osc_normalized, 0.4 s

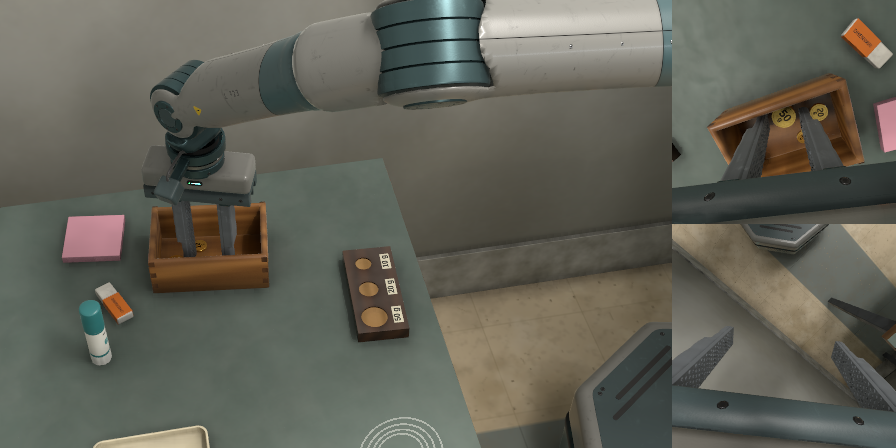R 515 87 219, 0 0 -100, 0 100 0, 128. L 551 691 33, 0 0 -100, 79 62 0, 39. Camera -227 1238 1057, 49 -49 -72, -70 -71 1

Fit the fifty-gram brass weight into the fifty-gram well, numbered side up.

[0.000, 0.000, 0.000, 0.000, 0.000, 0.000, -1.00, 0.000, 0.003, -0.034, 0.000, 0.000, 0.000, 0.39]
